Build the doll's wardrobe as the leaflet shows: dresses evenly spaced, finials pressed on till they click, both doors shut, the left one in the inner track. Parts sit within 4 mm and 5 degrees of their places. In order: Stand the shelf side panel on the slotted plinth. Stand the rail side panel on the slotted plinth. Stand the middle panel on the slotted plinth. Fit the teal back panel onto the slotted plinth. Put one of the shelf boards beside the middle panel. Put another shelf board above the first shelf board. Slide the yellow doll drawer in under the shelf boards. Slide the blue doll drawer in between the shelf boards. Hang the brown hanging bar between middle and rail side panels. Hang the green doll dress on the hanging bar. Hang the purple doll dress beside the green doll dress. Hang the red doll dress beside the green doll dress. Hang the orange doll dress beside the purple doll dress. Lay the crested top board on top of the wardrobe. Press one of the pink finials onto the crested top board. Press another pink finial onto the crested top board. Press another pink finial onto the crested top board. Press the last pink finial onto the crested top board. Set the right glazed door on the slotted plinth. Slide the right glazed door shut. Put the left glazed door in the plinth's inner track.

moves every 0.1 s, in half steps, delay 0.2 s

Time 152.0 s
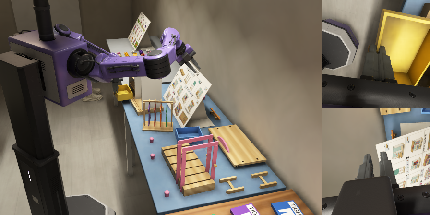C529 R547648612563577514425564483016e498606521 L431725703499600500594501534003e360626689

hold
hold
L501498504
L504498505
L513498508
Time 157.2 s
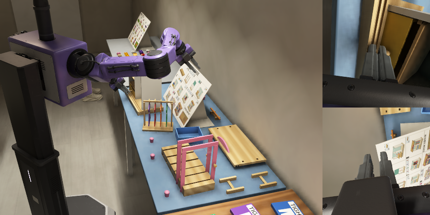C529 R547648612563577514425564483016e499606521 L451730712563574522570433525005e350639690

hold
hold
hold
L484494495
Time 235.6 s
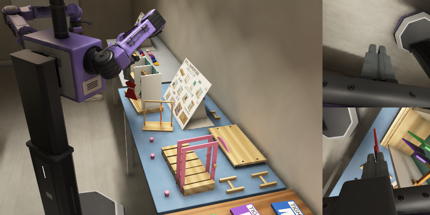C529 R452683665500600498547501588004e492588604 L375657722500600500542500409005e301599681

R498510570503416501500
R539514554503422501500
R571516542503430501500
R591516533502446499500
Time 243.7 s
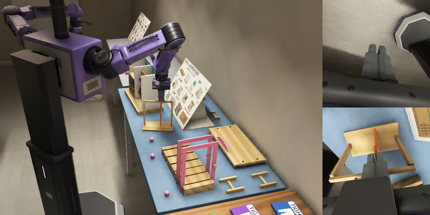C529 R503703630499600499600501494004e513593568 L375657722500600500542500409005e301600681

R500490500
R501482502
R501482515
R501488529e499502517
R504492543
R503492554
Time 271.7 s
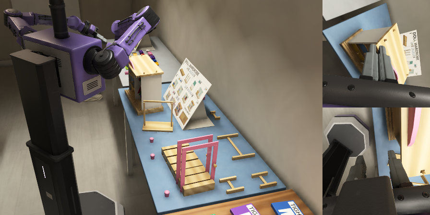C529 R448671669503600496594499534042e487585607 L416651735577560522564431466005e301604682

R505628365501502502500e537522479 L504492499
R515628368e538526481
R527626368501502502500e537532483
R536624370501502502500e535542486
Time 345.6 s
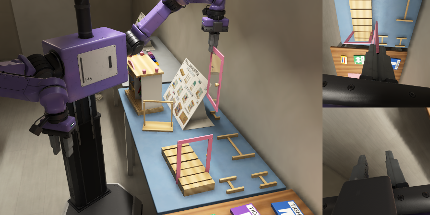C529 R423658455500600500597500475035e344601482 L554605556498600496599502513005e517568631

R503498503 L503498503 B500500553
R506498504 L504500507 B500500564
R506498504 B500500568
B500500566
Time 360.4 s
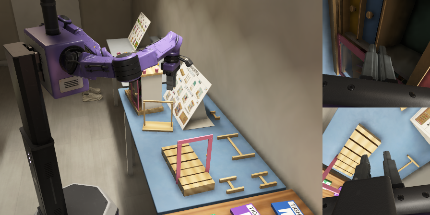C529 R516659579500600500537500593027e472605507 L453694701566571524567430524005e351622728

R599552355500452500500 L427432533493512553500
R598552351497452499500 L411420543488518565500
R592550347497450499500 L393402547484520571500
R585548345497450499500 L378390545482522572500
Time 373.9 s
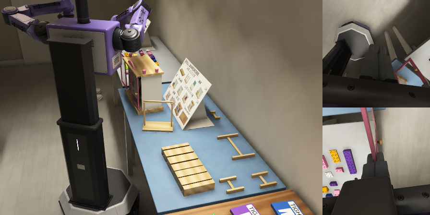C529 R432685769502600496406500466005e475596709 L355656759500600500571500571005e286607712

R506492479507500502500
R506490481507500502500
R506492485505500503500
hold
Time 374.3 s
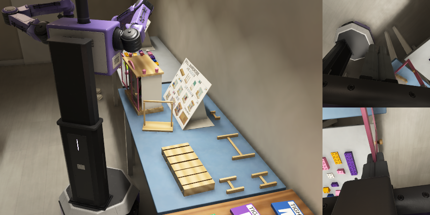C529 R433685766502600498406501466005e478593707 L355656759500600500571500571005e286607712

hold
hold
hold
hold
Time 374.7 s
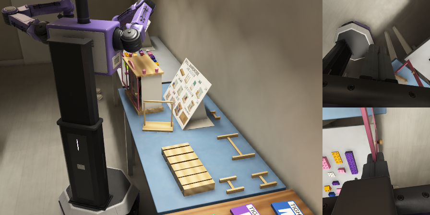C529 R434684764501600500406501466005e480590706 L355656759500600500571500571005e286607712

hold
R504498486
R509498472
R515498451e531476479
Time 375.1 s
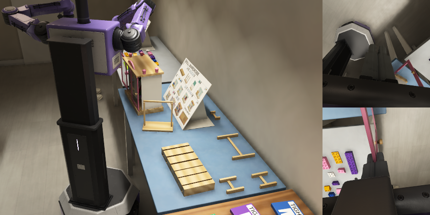C529 R434684764501600500406501466005e480590706 L355656759500600500571500571005e286607712

R522500434e539470472
R526500421e544466466
R529500416
R529500412
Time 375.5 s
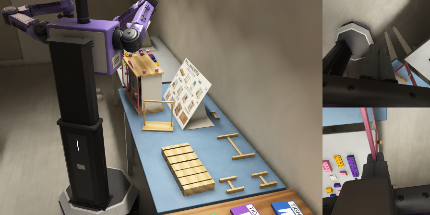C529 R436683757501600501406501466005e484587703 L355656759501600500571500571005e286607712

R528500413
R526500420
R523500431
R516500453
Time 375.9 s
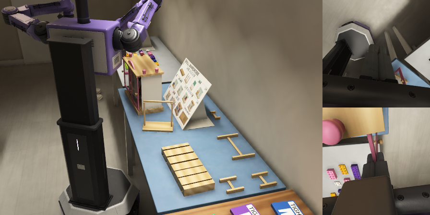C529 R441684744501600501406501466005e490581697 L355656759501600500571500571005e286607712

hold
hold
hold
hold
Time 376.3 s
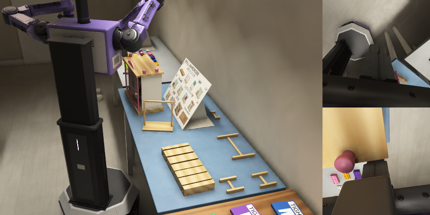C529 R444684737501600501406501466005e494578693 L355656759500600500571500571005e286607712

hold
R499502498500500500510
hold
hold
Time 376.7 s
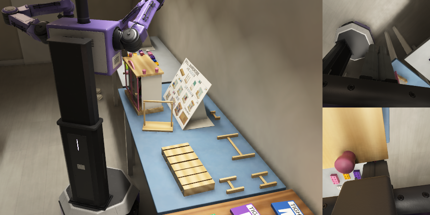C529 R444684737501600501406501466005e494578693 L355656759500600500571500571005e286607712

hold
hold
hold
R496502518
R489504535
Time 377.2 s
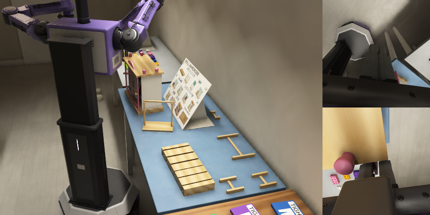C529 R444684737501600501406501466015e494578693 L355656759500600500571500571005e286607712

R483508550497500499500
R482510553493500498500
R484512539481500494500
R486512522469500489500
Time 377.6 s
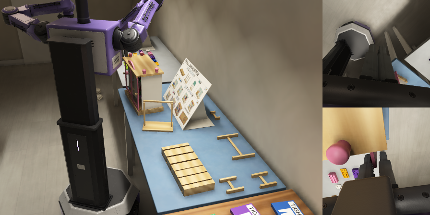C529 R442684742501600500406501466015e492580695 L355656759500600500571500571005e286607712

R487512504453500484500
R486512496441500482500
R485510494444500483500
R487506492453500486500
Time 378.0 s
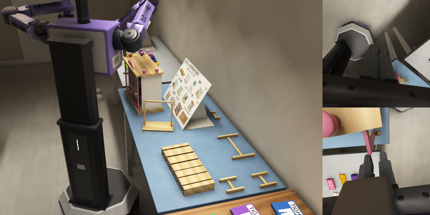C529 R440686745507598483406501466015e485586702 L355656759500600500571500571005e286607712

R496504482469500489500
R506502468
R514500459492500496500
R516500454
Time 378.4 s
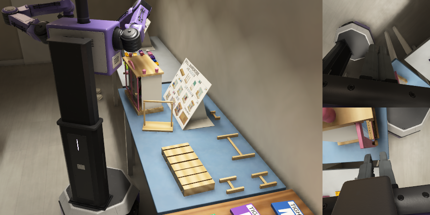C529 R438688744515590459406500466015e475595709 L355656759500600500571500571005e286607712

R515500457
R514500459
R513500464
R510498467
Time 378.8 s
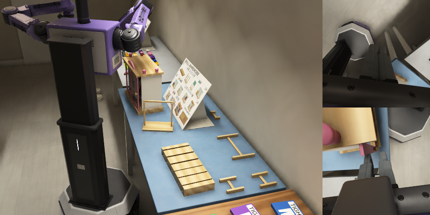C529 R441688737516589458406501466015e477593707 L355656759500600500571500571005e286607712

R507500477
hold
R503500495
hold
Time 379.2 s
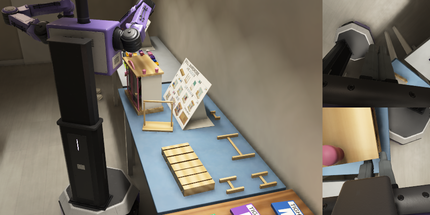C529 R442688732516589458406501466015e480590706 L355656759500600500571500571005e286607712

hold
R486492509 L500500500500500500540
R472482516 L500500500500500500540
R449462519 L500500500500500500540
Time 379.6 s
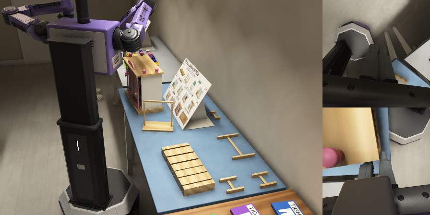C529 R442688732516589458406501466015e480590706 L355656759500600500571500571006e286607712

R436438517 L500500500500500500540
R427406516 L500500500500500500536
R427378514
R429358515
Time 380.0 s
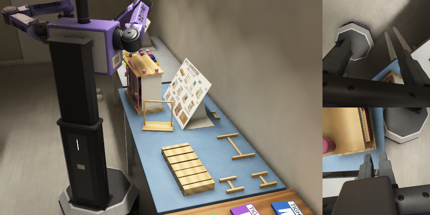C529 R435682735516589458406501466015e476589706 L355656759500600500571500571094e286607712

R434348516498500501540
R436350517498500501540
R440358516498500501540
R451382512500500500540
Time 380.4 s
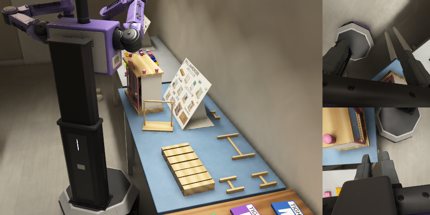C529 R424660737516589458406501466037e469582703 L355656759500600500571500571094e286606712

R463412508500498500533
R479446505
hold
hold
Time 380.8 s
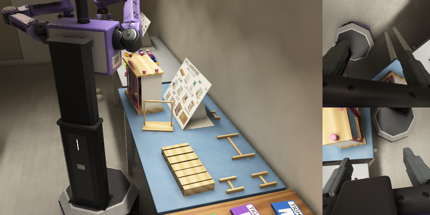C529 R416642739516589458406501466094e461577699 L355656759500600500571500571094e286606712

L500500500
hold
hold
hold
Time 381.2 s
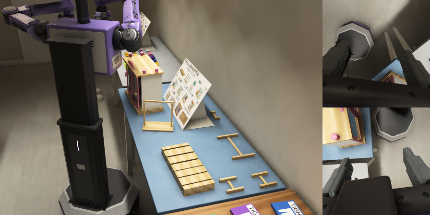C529 R416640739516589458406500465094e459576699 L355656759500600500571500571094e286606712

hold
hold
hold
hold
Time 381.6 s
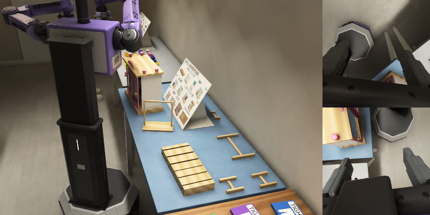C529 R416640739516589458406500465094e459576699 L355656759500600500571500571094e286607712

hold
hold
hold
hold
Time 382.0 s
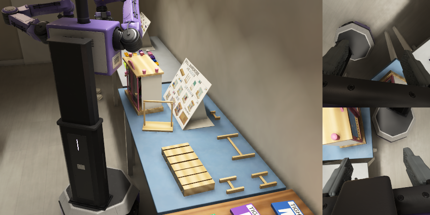C529 R416640739516589458406500465094e459576699 L355656759500600500571500571094e286607712

done
